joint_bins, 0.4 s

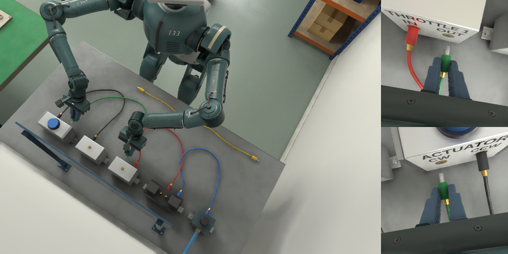R joints 91 39 -106 98 -116 63 -112, 562 -171 53, 44 -1 -90, 1 -100 1, 14. L joints 99 28 -117 95 -110 59 -104, 562 125 52, 43 1 -90, 1 -100 -1, 13. Torso joints 364. Base. Camera 792 442 1392, -34 -11 -94, -53 84 9

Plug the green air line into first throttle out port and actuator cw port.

127 124 129 116 133 126 119 0 129 125 124 119 133 123 122 1 129 128 128 128
